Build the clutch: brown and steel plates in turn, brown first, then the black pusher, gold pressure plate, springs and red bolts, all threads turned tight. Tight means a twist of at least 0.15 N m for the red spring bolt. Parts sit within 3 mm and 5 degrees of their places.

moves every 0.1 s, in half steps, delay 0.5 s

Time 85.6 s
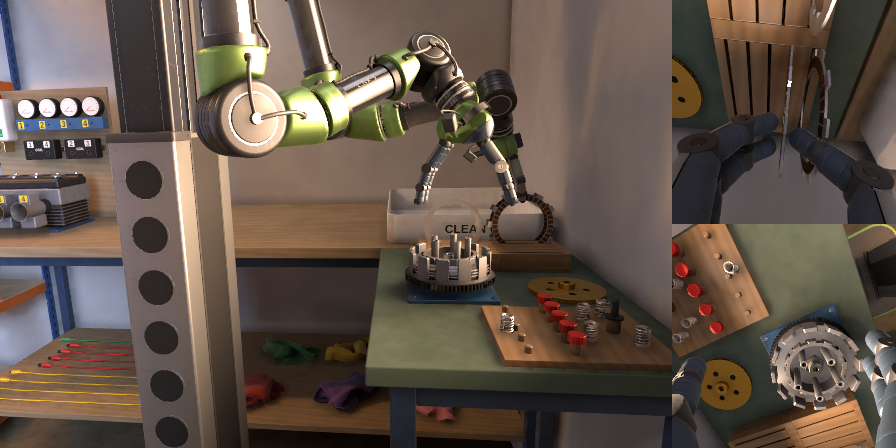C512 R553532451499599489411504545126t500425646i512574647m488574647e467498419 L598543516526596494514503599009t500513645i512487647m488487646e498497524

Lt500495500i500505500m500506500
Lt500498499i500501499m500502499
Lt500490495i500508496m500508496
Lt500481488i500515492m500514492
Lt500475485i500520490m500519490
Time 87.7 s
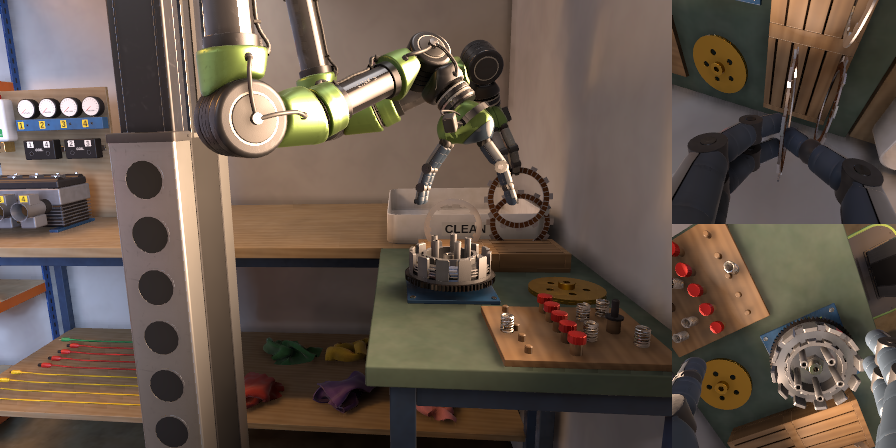C512 R553532451499599489411504545126t500425646i512574647m488574647e467498419 L593529513529592474506525597000t500506644i512493646m488492646e493498527

L437508464457486496500
L432512460457486496500
L428516459457484496500
L426518457457484496500
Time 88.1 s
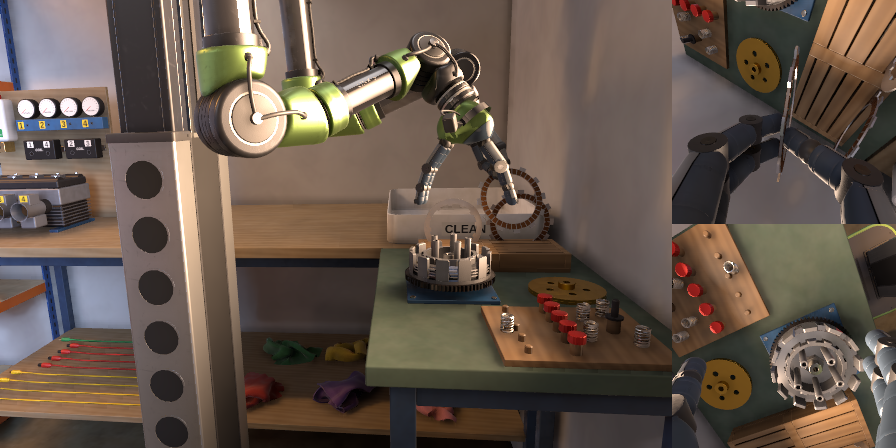C512 R553532451499599489411504545126t500425646i512574647m488574647e467498419 L584529508535581452497552585000t500506644i512493646m488492646e483498529

L420522456455484496500
L415528453455484496500
L411536451457484496500t500479488i500521489m500519490
L409540449457484496500
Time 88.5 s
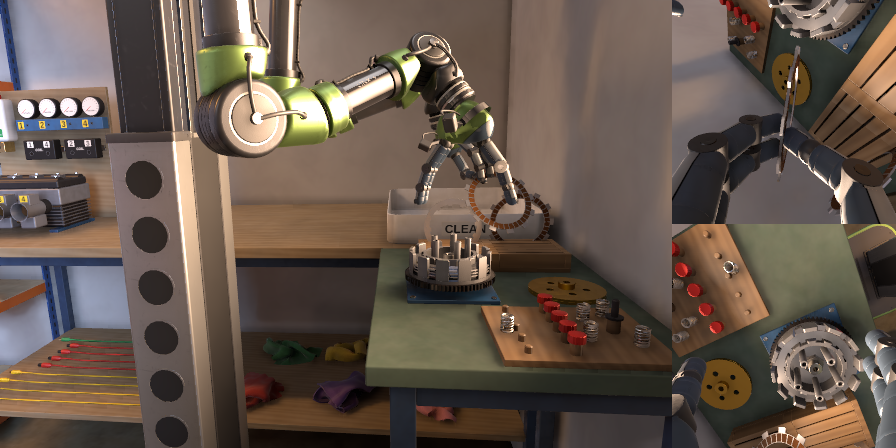C512 R553532451499599489411504545126t500425646i512574647m488574647e467498419 L574530501542565437491572569000t500506644i512493646m488492646e467497530

L411542451461486497500
L420538458465488496500
L446526473478492499500
hold
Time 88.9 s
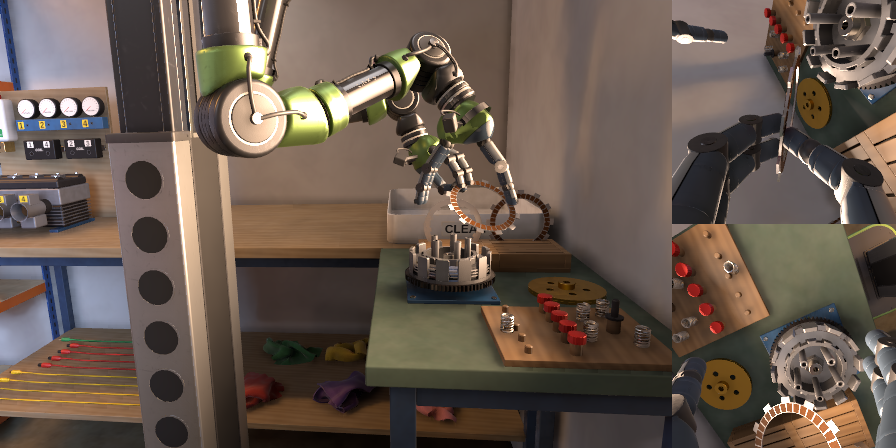C512 R553532451499599489411504545126t500425646i512574647m488574647e467498419 L563533494550548428488586549000t500506644i512493646m488492646e449493530

hold
L500500498
hold
L498502498
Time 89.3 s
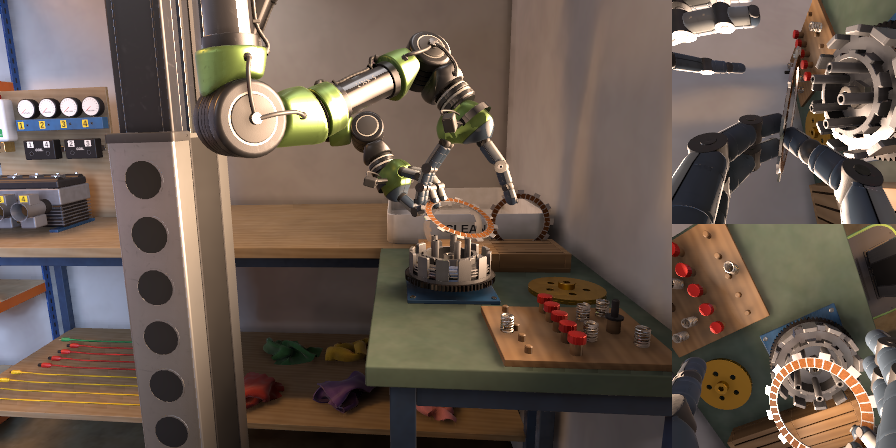C512 R553532451499599489411504545126t500425646i512574647m488574647e467498419 L546540484558526423486596523000t500506644i512493646m488492646e434485536

L500516498500498500500
L499532496498498502500
L501542496498498502500
L499542496
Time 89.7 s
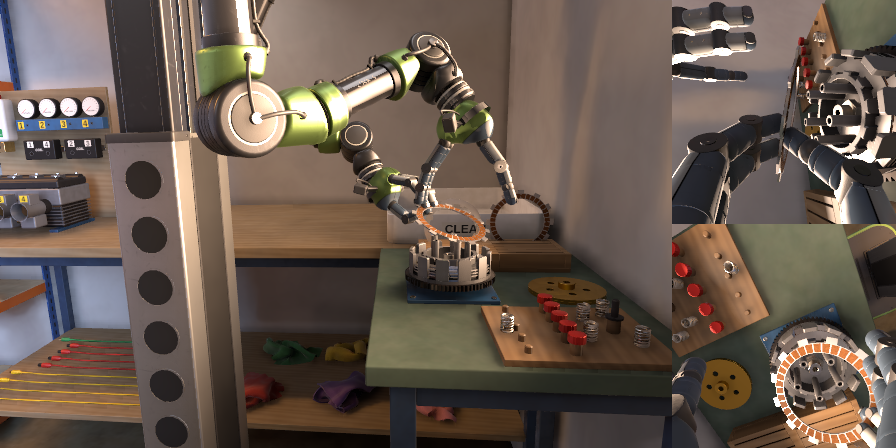C512 R553532451499599489411504545126t500425646i512574647m488574647e467498419 L543542483560523423486597518000t500506644i512493646m488492646e432484538

L500538498500498500500
L500532498
L498520500
hold
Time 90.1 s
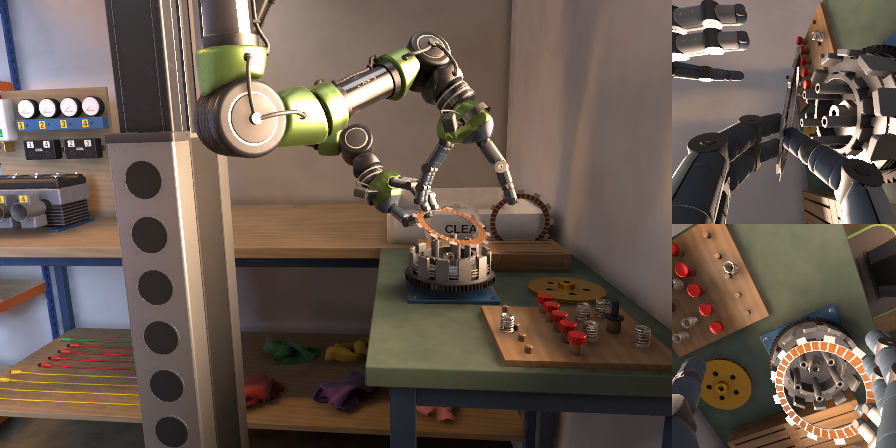C512 R553532451499599489411504545126t500425646i512574647m488574647e467498419 L543544483560523423486597517000t500506644i512493646m488492646e433484539

L498502500
hold
hold
hold
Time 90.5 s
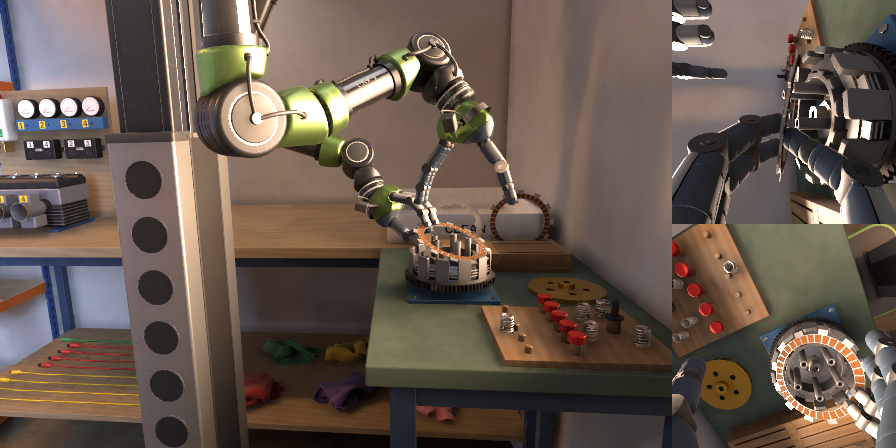C512 R553532451499599489411504545126t500425646i512574647m488574647e467498419 L543551482561522424485597517000t500506644i512493646m488492646e435486539

L496498502507500505500t500484492i500516492m500515493
L495498505516500512500t500495498i500506498m500505498
L491498509525500519500t500501500i500499500m500499500
L489500511529500522500t500502500i500498500m500498500
L488502516531500524500t500502499i500497499m500497499
L488506514532500526500t500503499i500496499m500496499
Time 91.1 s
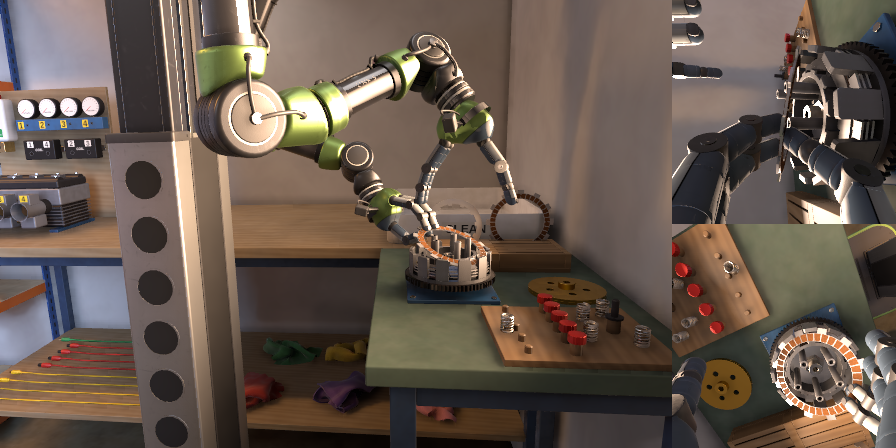C512 R553532451499599489411504545126t500425646i512574647m488574647e467498419 L543552482561523424485597517000t500506644i512493646m488492646e436486539

L489510511532500526500t500509500i500492500m500492500
L493512507529500524500
L497510504520500518500t500506501
L498506502511500509500t500504501
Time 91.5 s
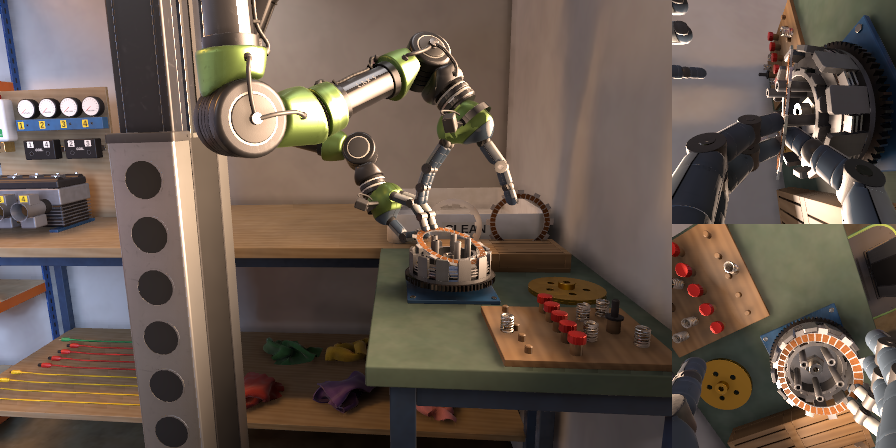C512 R553532451499599489411504545126t500425646i512574647m488574647e467498419 L542553483558537427476593528001t500509645i512491647m488491647e436486542

L498504500t500505502i500499500
Lt500507502i500499500
Lt500508502
L501500504502502500500t500509503
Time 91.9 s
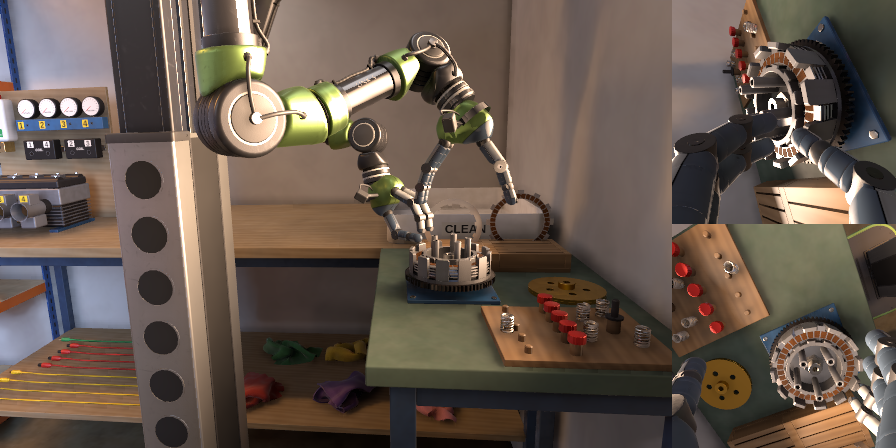C512 R553532451499599489411504545126t500425646i512574647m488574647e467498419 L540555486550558436462581545014t500516644i512484646m488484646e441488545

L512488529512508498500t500510503
L526472557522516499500t500511503
L536456578532522498500t500501500
L537452582536524497500t500496499
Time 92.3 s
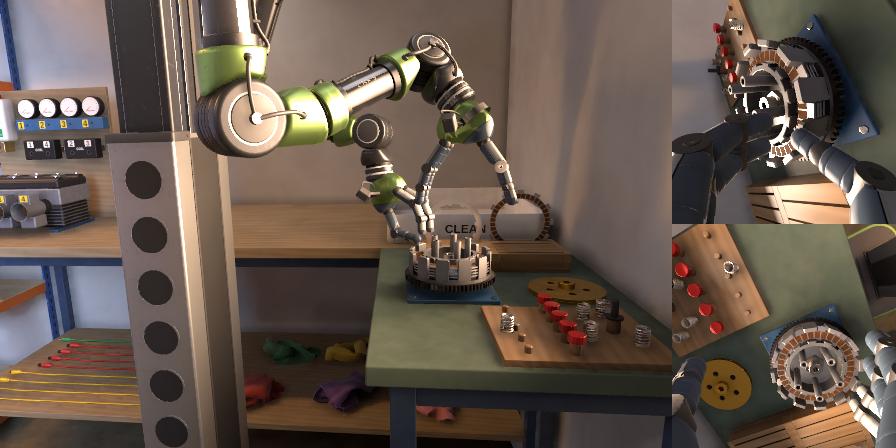C512 R553532451499599489411504545126t500425646i512574647m488574647e467498419 L540555486548563440459577549015t500514644i512482646m488482646e443489546

L534454578538526497500
L532456573538526499500
L529460567540526499500
L526464561540526497500
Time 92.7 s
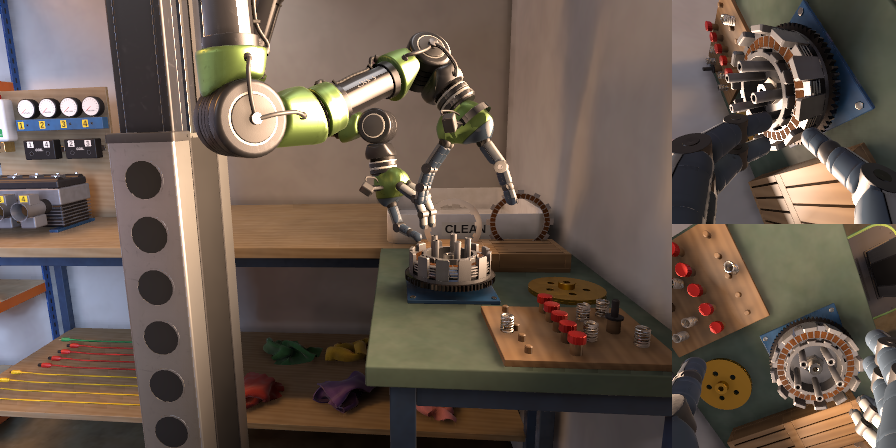C512 R553532451499599489411504545126t500425646i512574647m488574647e467498419 L542554491546567441462574555024t500523647i512482646m488482646e443489543

L523468553540526497500
L520472548538526497500
L518476542538526497500
L517482538540526497500
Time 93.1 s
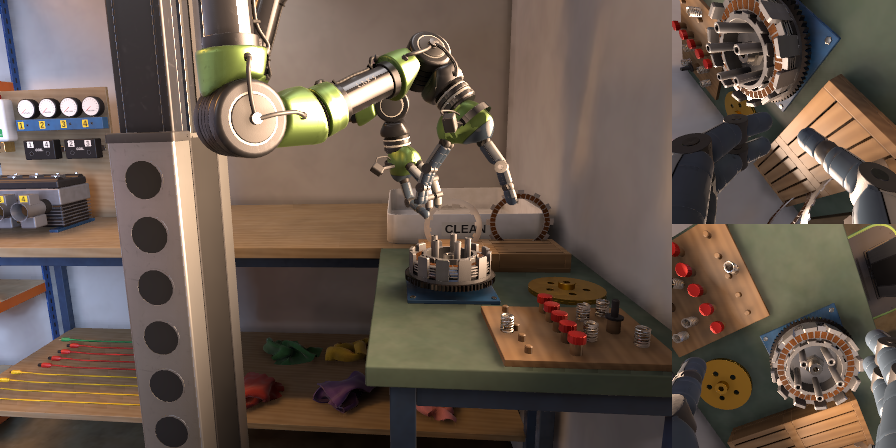C512 R553532451499599489411504545126t500425646i512574647m488574647e467498419 L549545506537580452474558577021t500520646i512482646m488482646e447492535

L519488534540526497500
L518494532540526497500
L520498528536526497500
L517500524534524498500
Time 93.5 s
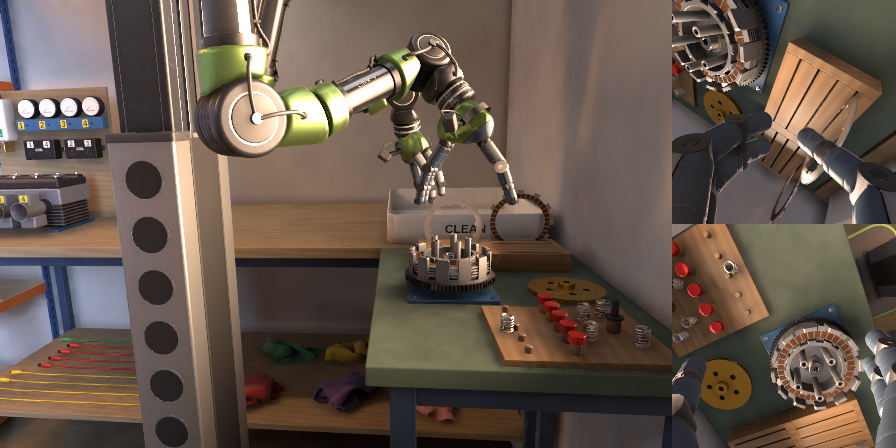C512 R553532451499599489411504545126t500425646i512574647m488574647e467498419 L553540516532589467489539592021t500520646i512482646m488482646e452494534

L512502517522516499500
hold
hold
hold
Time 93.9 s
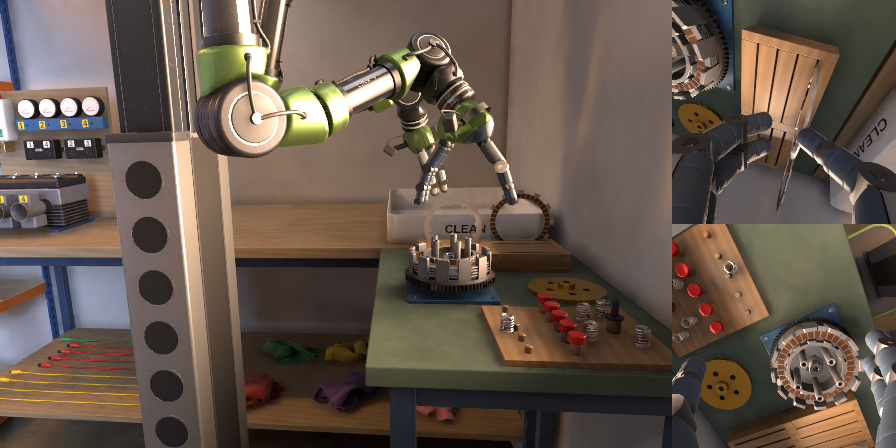C512 R553532451499599489411504545126t500425646i512574647m488574647e467498419 L556538523530594483505516599021t500520646i512482646m488482646e456495535

L510502497504500512500t500496500i500504500m500504500
L520508495505500524500t500496499i500502500m500502500
L527516492506500528500t500488495i500509497m500508497
L526522495503500524500t500497499i500502499m500502499
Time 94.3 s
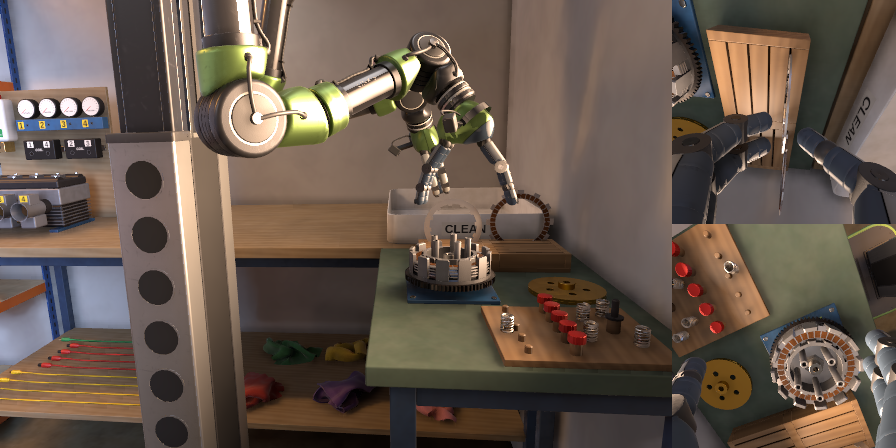C512 R553532451499599489411504545126t500425646i512574647m488574647e467498419 L559539526529596493514504599021t500520646i512482646m488482646e457495535

L518528496502500516500t500491497i500507498m500507498
L508528497t500504503i500498502m500499502
L500520498t500498500i500503500m500502500
L496510499t500505503i500497502m500497502
Li500498501
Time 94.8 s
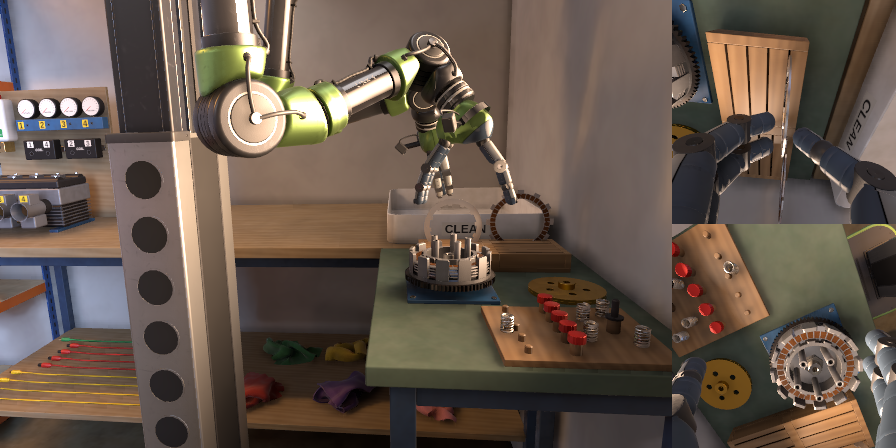C512 R553532451499599489411504545126t500425646i512574647m488574647e467498419 L561540525519598495514503599012t500514644i512485646m488485646e466497533

Lt500504501
Lt500502500
hold
hold
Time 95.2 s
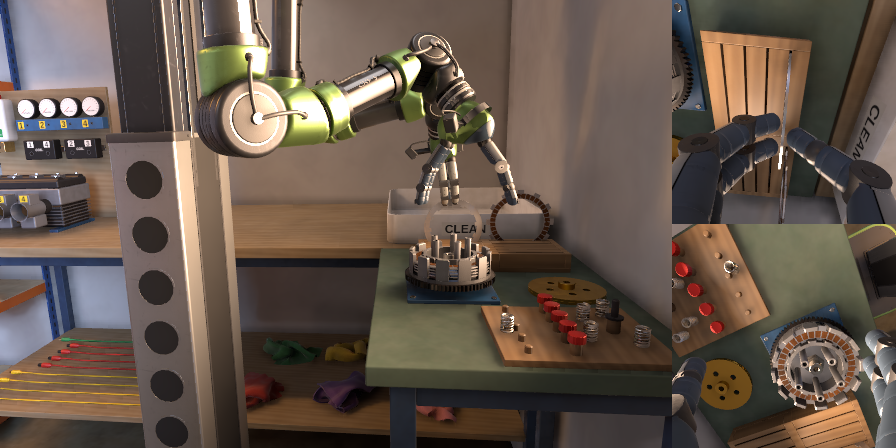C512 R553532451498599489411503545126t500425646i512574647m488574647e467498419 L564544525512599496513503599006t500511644i512488646m488488646e471498531

Lt500495500i500505500m500505500
hold
Lt500495500i500505500m500506500
Lt500495500i500505500m500506500
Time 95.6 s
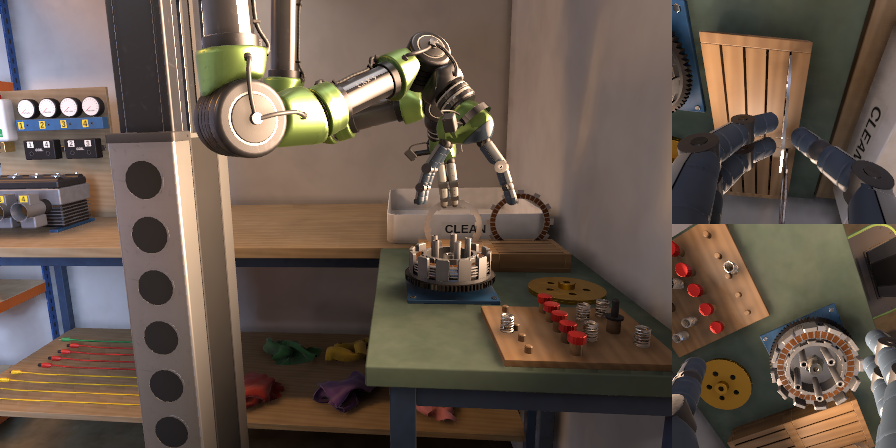C512 R553532451499599489411504545126t500425646i512574647m488574647e467498419 L563545525512599496513503599011t500515645i512487647m488487647e471498531

Lt500495500i500505500m500505500
Lt500496498i500503498m500504498
Lt500487493i500510495m500511494
Lt500479487i500517491m500518490
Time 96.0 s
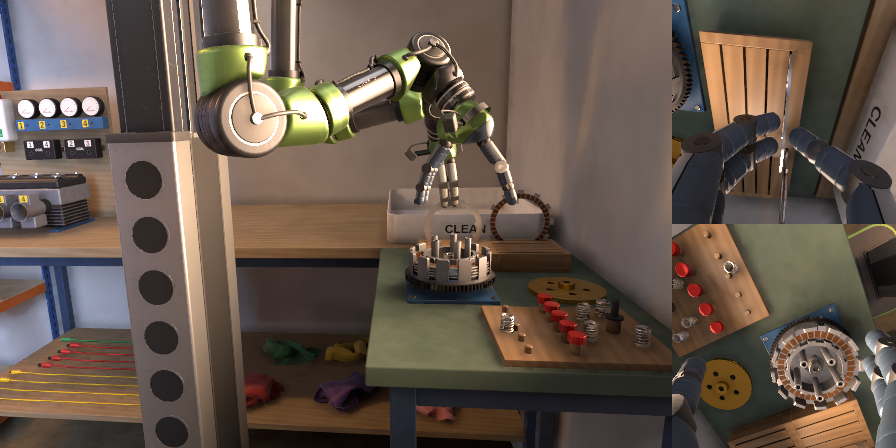C512 R553532451499599489411504545126t500425646i512574647m488574647e467498419 L563545525512599496513503599005t500512645i512489647m488489647e471498531

Lt500477485i500519490m500520489
Lt500477486
Lt500478487
hold
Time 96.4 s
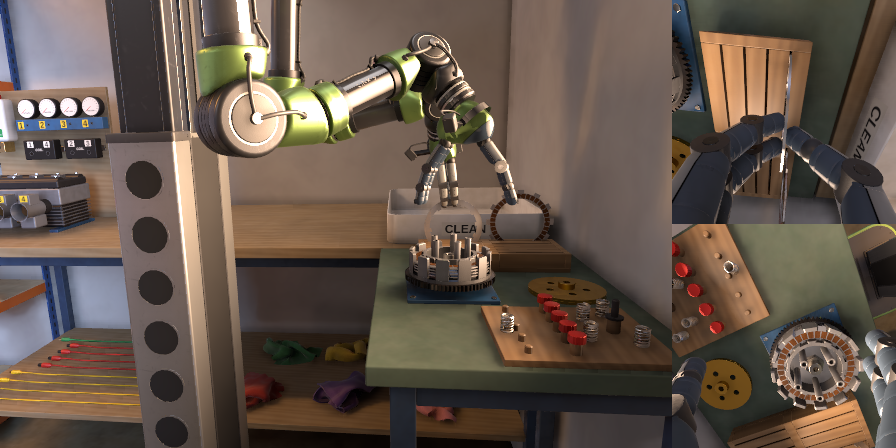C512 R553532451499599489411504545126t500425646i512574647m488574647e467498419 L563545525512599496513503599000t500509646i512493647m488493648e471498531

hold
L498466500
L498434500
L498414498496496497500
L496418499489492495500
L493442495481488492500
L493466491472484489500
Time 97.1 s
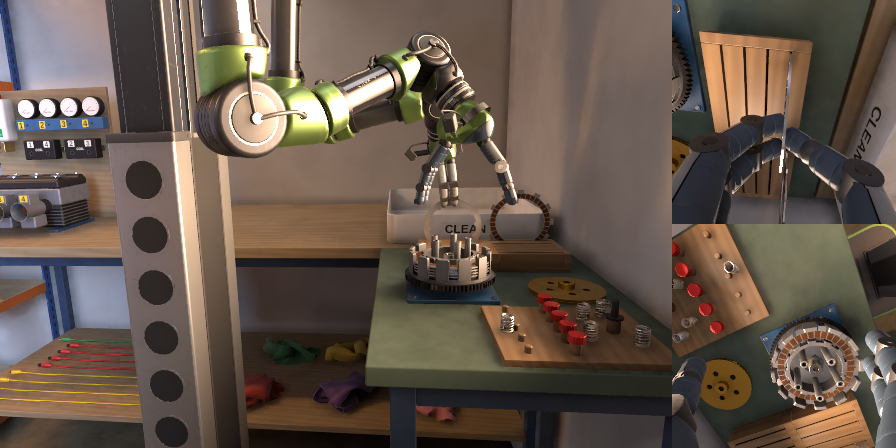C512 R553532451499599489411504545126t500425646i512574647m488574647e467498419 L563545525512599496513503599000t500507644i512494646m488494646e471498531

L488486487466480488500
L486492484464478487500
L481494478464478489500
L479492475464478487500
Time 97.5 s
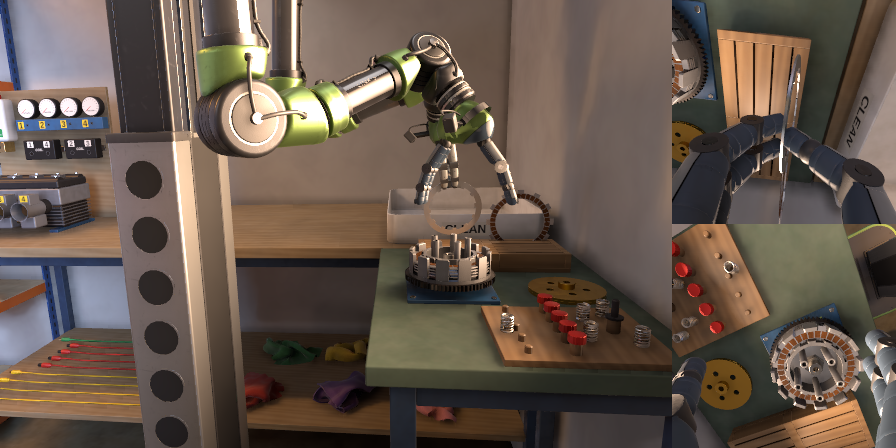C512 R553532451499599489411504545126t500425646i512574647m488574647e467498419 L563533525513599493511505599000t500507644i512494646m488494646e472498531

L476492469464478487500
L473494465464478487500
L471496461462478487500
L470496457462478487500
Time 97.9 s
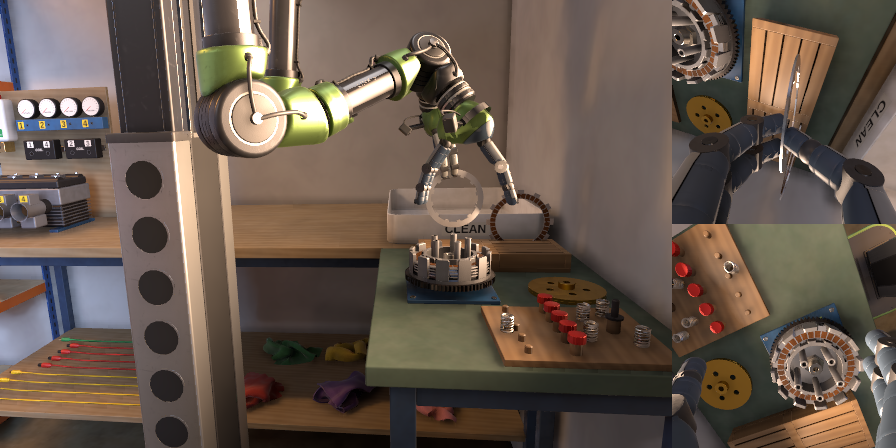C512 R553532451499599489411504545126t500425646i512574647m488574647e467498419 L562529522521595477502523597000t500507644i512494646m488494646e468498531

L468496454462478487500
L466496452464480487500
L463498448464480485500
L463502446464480485500
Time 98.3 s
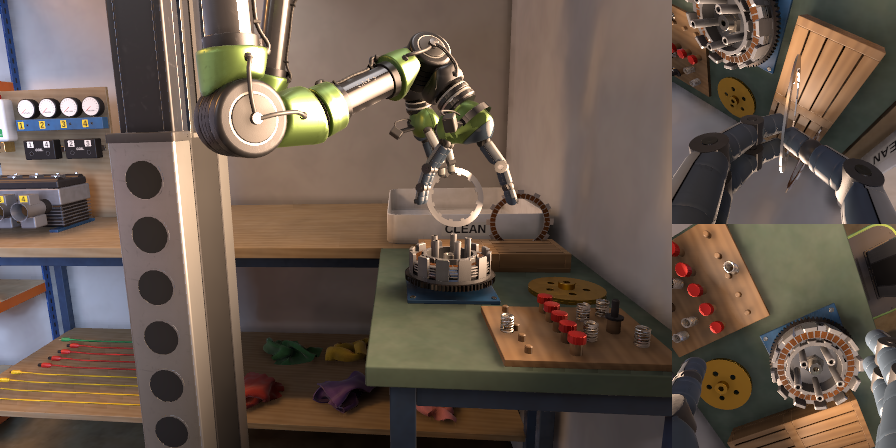C512 R553532451499599489411504545126t500425646i512574647m488574647e467498419 L559528517533586461491544590000t500507644i512494646m488494646e459496531

L463504444462480485500
L464506442462480487500
L464512442462480487500
L466518442462480487500t500479488i500519490m500521489
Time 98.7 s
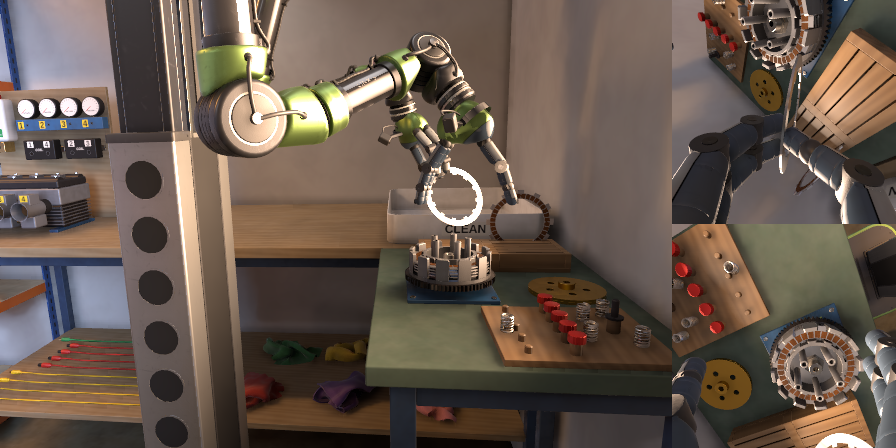C512 R553532451499599489411504545126t500425646i512574647m488574647e467498419 L554527509545573448484563576000t500507644i512494646m488494646e447492532

L466524444462482487500
L471530445462482487500
L475538447462482487500
L479546450462482487500
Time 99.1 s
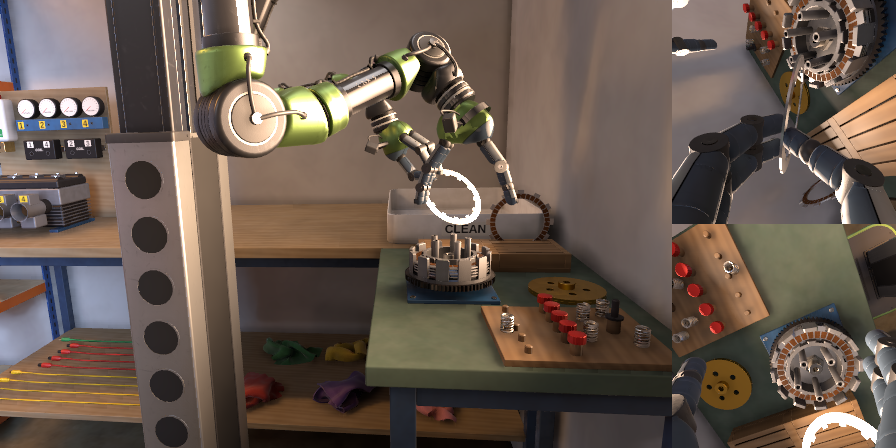C512 R553532451499599489411504545126t500425646i512574647m488574647e467498419 L548527499558556440483580557000t500506644i512494646m488494646e434485537

L482550458464484489500
L488548467468486490500
L493532479479490493500
hold
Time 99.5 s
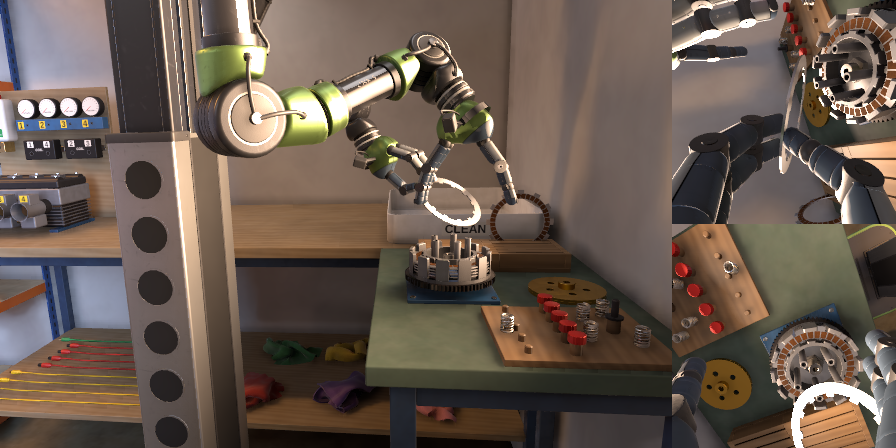C512 R553532451499599489411504545126t500425646i512574647m488574647e467498419 L543531489569537438484592536000t500506644i512494646m488494646e430480551

hold
L498500498500500500500
hold
hold
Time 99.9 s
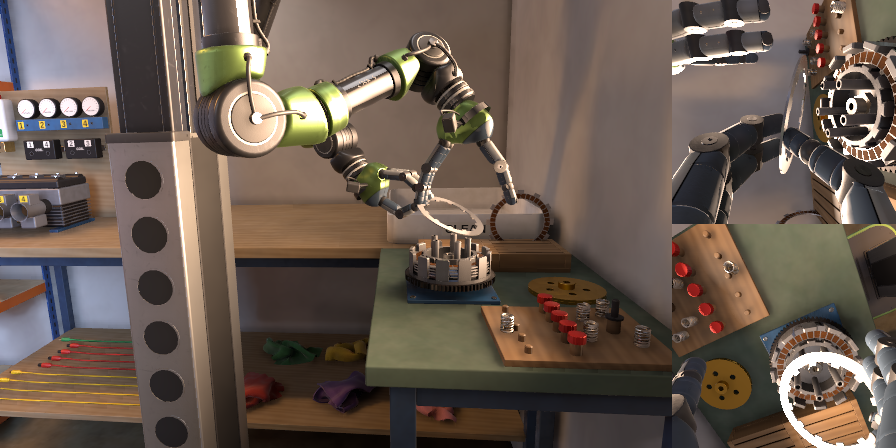C512 R553532451499599489411504545126t500425646i512574647m488574647e467498419 L540539481577518439488598514000t500506644i512494646m488494646e440480566

L499516496
L501532494500498498500
L501542494
L501542496
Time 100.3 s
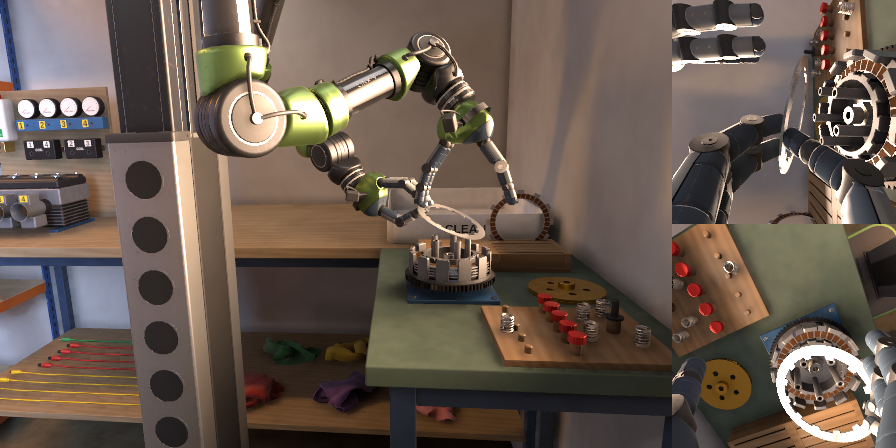C512 R553532451499599489411504545126t500425646i512574647m488574647e467498419 L540541480579514440489599509000t500506644i512494646m488494646e443481568

L500536498
L498532500t500480489i500520489m500521488
L498520500
hold
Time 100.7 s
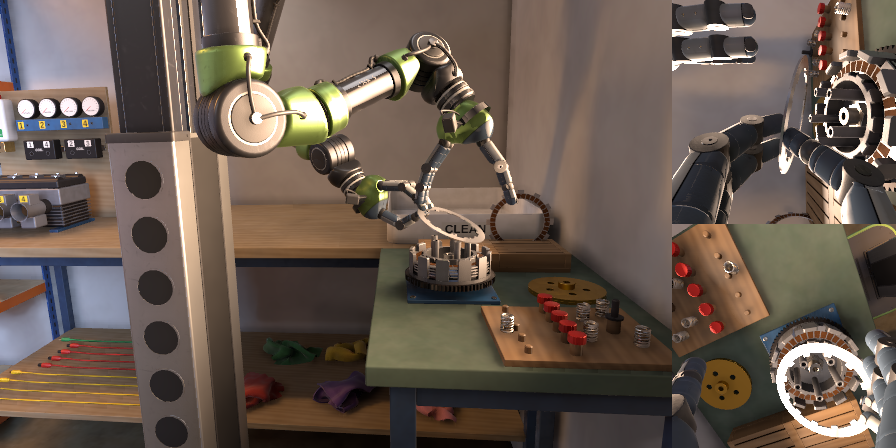C512 R553532451499599489411504545126t500425646i512574647m488574647e467498419 L540543480579514441489599509000t500506644i512494646m488494646e444482568

hold
hold
L498498500507500509500t500485492i500515492m500516491
L495496505514500518500t500495498i500505498m500506498
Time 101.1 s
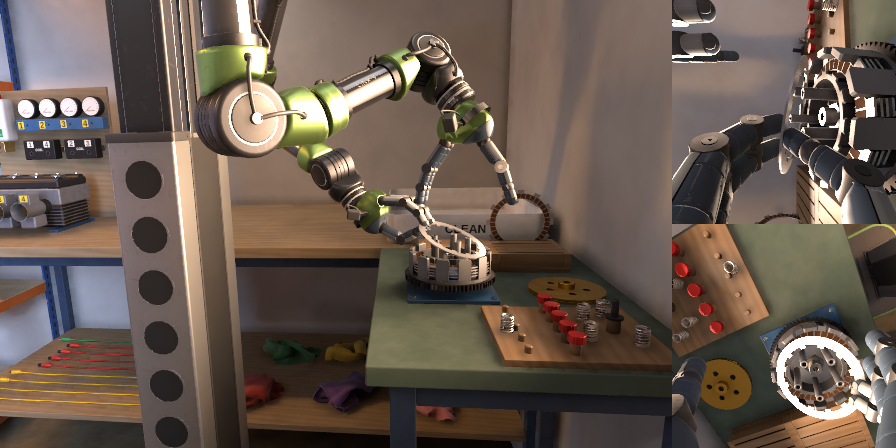C512 R553532451499599489411504545126t500425646i512574647m488574647e467498419 L541550479580513441490599509000t500506644i512494646m488494646e447483567

L491496507522500527500t500501500i500499500m500499500
L485498508524500533500t500502500i500498500m500498500
L481502509527500535500t500502500i500497500m500497500
L483506510527500537500t500503500i500496500m500496500
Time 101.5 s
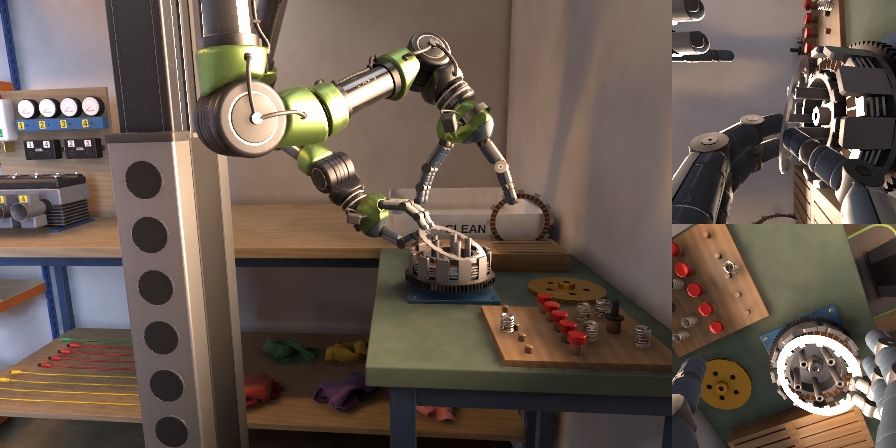C512 R553532451499599489411504545126t500425646i512574647m488574647e467498419 L541551479580513441490599509000t500507644i512494646m488494646e447484566

L487514508527500537500t500510500i500491500m500490500
L491520505525500535500t500512500
L492518501517500524500t500511500
L496510501t500505501
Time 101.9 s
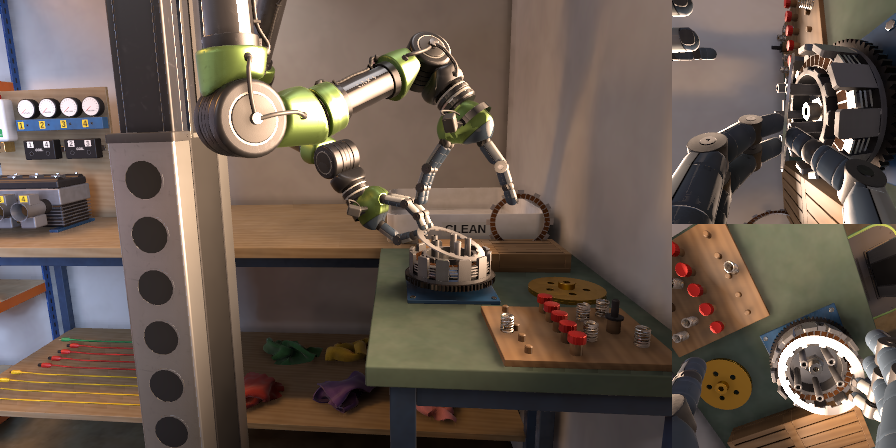C512 R553532451499599489411504545126t500425646i512574647m488574647e467498419 L540552481577531443476595519000t500509645i512492646m488492647e446483565

Lt500499501
Lt500497501i500499500
Lt500497500
L500498502502500502500
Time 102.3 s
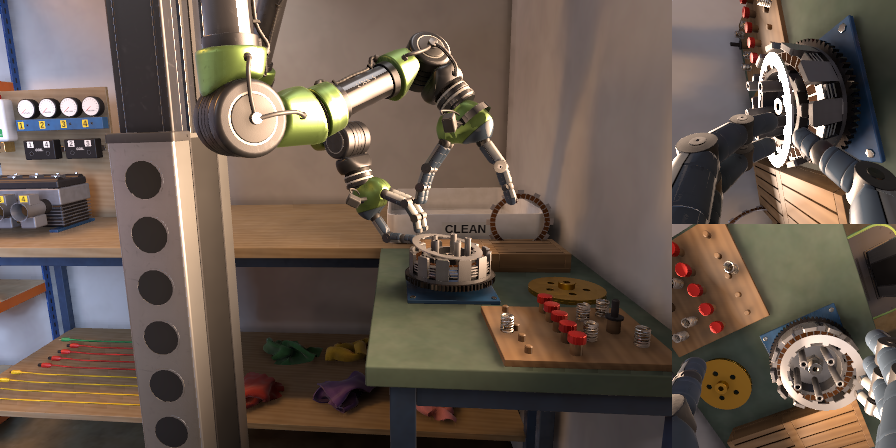C512 R553532451499599489411504545126t500425646i512574647m488574647e467498419 L537554482567555450456583534016t500518645i512485646m488485647e447486562

L506490511510508503500
L515482522518516502500
L523472535527524503500
L532466542531528504500
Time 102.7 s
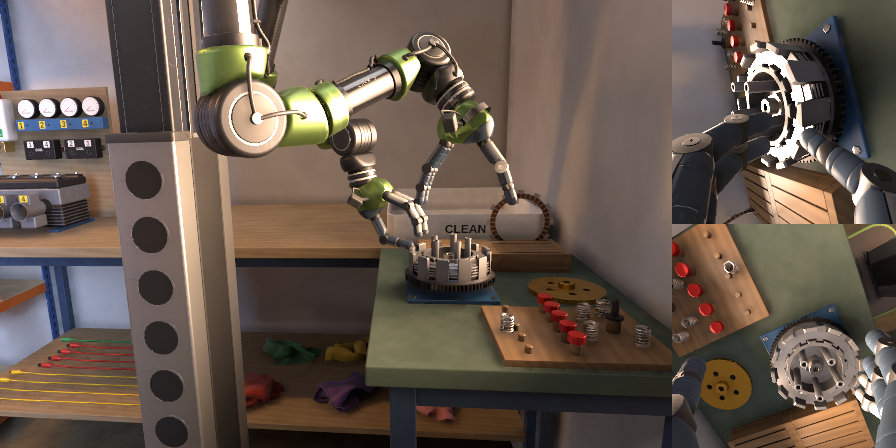C512 R553532451499599489411504545126t500425646i512574647m488574647e467498419 L536556483564560452452580537022t500521646i512482646m488482647e448487560

L541458549531528504500
L547454552531528504500
L554450558533528504500
L560448559533528504500
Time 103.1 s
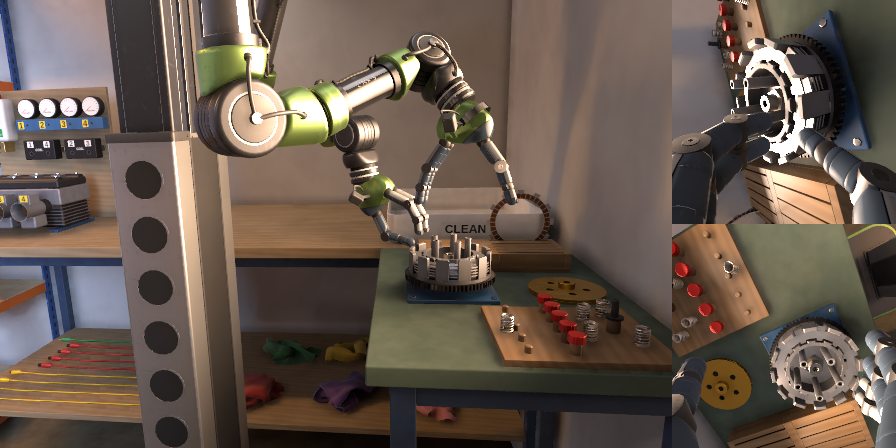C512 R553532451499599489411504545126t500425646i512574647m488574647e467498419 L537554484561563453453577542021t500520645i512482646m488482647e447487558

L567448562533528504500
L571448561533528504500
L574450561533528504500
L578452560533528504500
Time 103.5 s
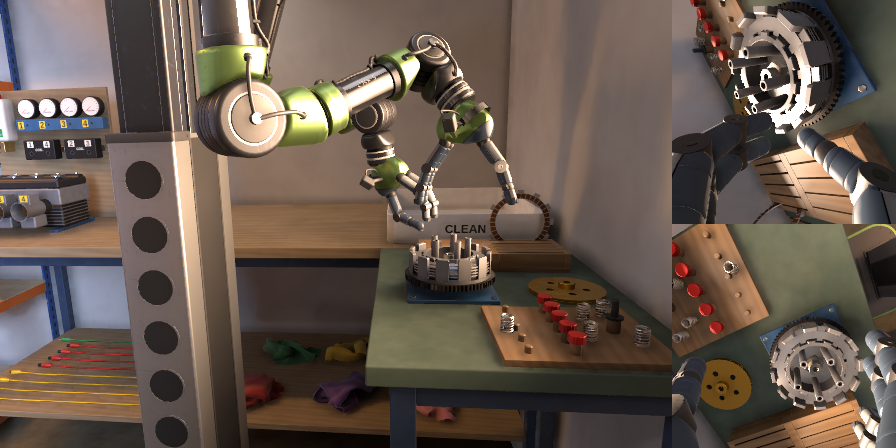C512 R553532451499599489411504545126t500425646i512574647m488574647e467498419 L544548493552573455460567563021t500520645i512482646m488482647e447490548

L584458558533528504500
L588464555533528504500
L589474549533528504500
L591484545533528504500
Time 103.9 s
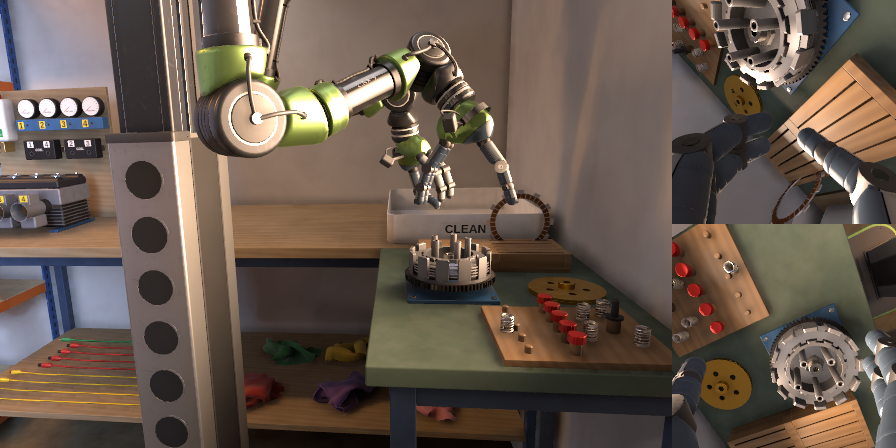C512 R553532451499599489411504545126t500425646i512574647m488574647e467498419 L555539504543582462472552581021t500520645i512482646m488482647e455494538

L589496537533530504500
L590508529533528502500
L587522519531528502500
L578532510529524502500
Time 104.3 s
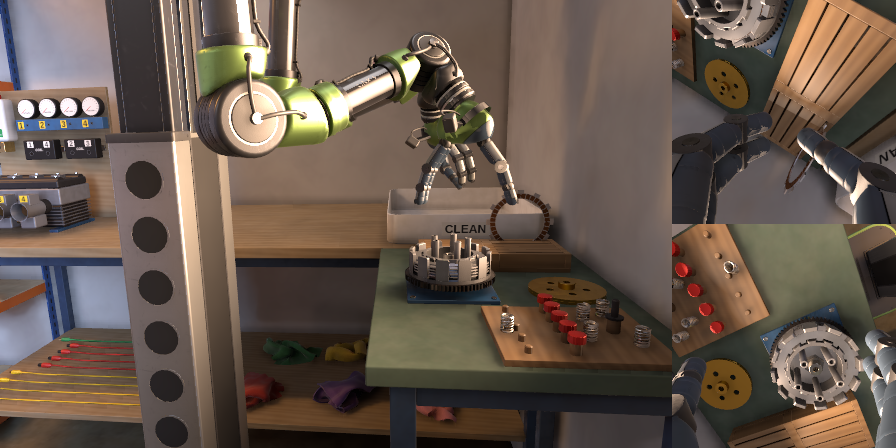C512 R553532451499599489411504545126t500425646i512574647m488574647e467498419 L570532514534590472486535593021t500520645i512482646m488482647e471498531

L551526503518516502500
L522512501510508499500
hold
hold
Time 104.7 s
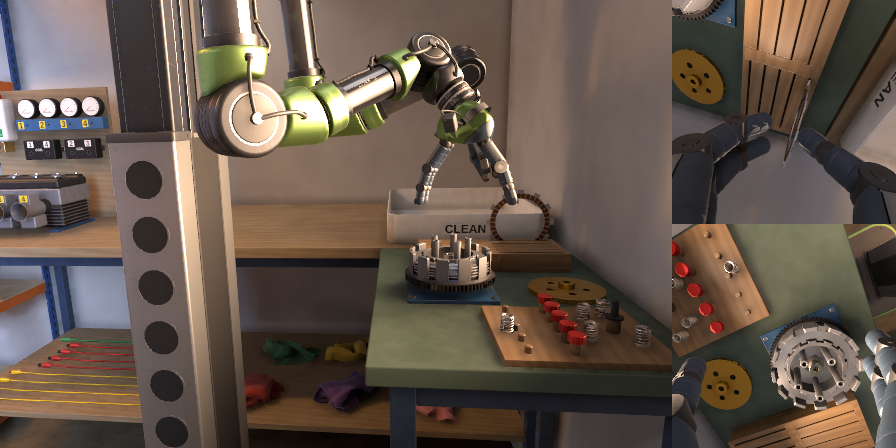C512 R553532451499599489411504545126t500425646i512574647m488574647e467498419 L586531522528595484502516599021t500520645i512482646m488482647e488498528

hold
L502518498t500496500i500504500m500504500
L508536497t500496499i500502499m500503499
L509544495t500489496i500508497m500509497
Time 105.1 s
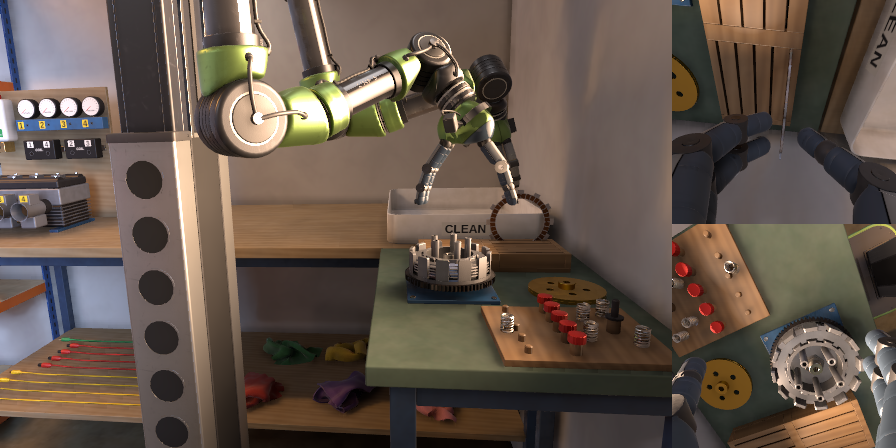C512 R553532451499599489411504545126t500425646i512574647m488574647e467498419 L597536523525597494513503599021t500520645i512482646m488482647e497497526

L508538497t500498499i500501499m500502499
L504524498t500491496i500507498m500508497
Lt500503502i500499502m500498501
Lt500498500i500501500m500502500
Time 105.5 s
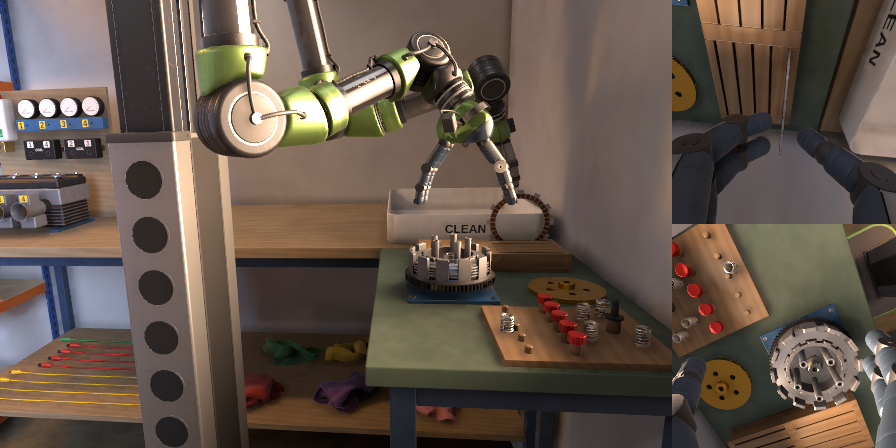C512 R552532451499599489411504545126t500425646i512574647m488574647e467498419 L596536523526596494514503599020t500519645i512482646m488482647e496497526

Lt500505503i500497502m500496502
Lt500497499i500503499m500502499
Lt500500501i500501501m500501501
Lt500498501i500503501m500502501
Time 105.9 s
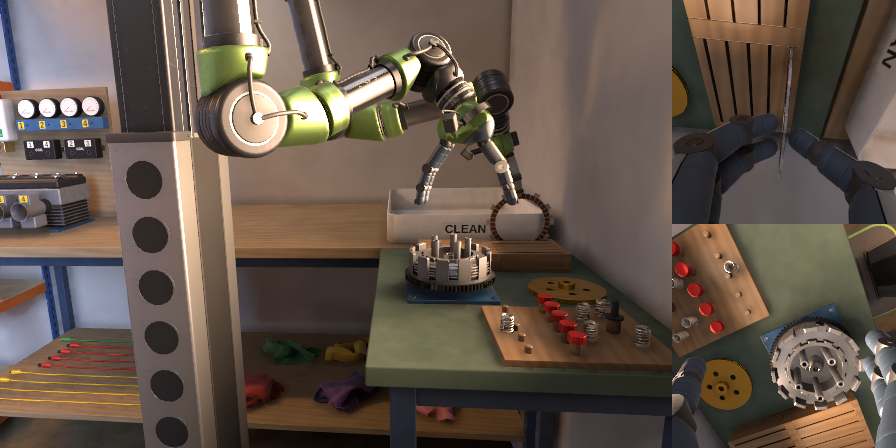C512 R553532451499599489411504545126t500425646i512574647m488574647e467498419 L598543523526596494514503599007t500512643i512487645m488488645e497497526

Li500502501m500502501
Lt500497501i500504501m500504501
Lt500496500i500505500m500504500
Lt500495500i500505500m500505500
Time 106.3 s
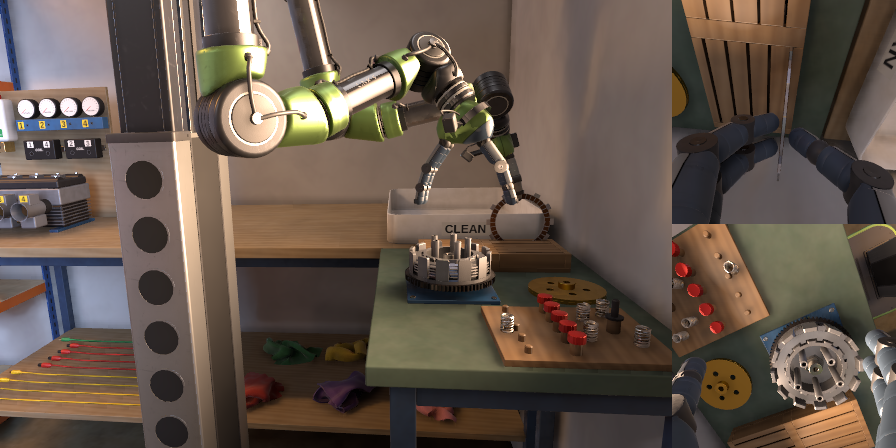C512 R553532451499599489411504545126t500425646i512574647m488574647e467498419 L598544523526596494514503599006t500512644i512488645m488489645e497497526

Lt500495498i500504498m500504498
Lt500486492i500511494m500511494
Lt500478486i500518490m500517490
Lt500477485i500519490m500519490
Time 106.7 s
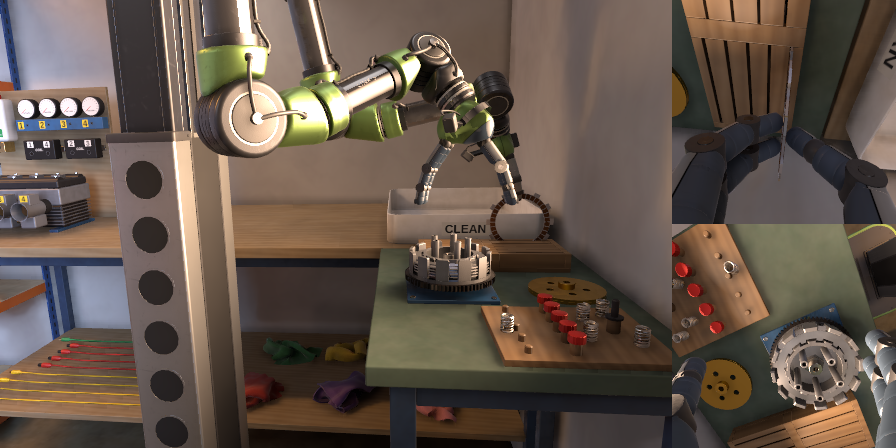C512 R553532451499599489411504545126t500425646i512574647m488574647e467498419 L598544523526596494514503599002t500510645i512491647m488491647e497497526

hold
Lt500478487
Li500519490
hold
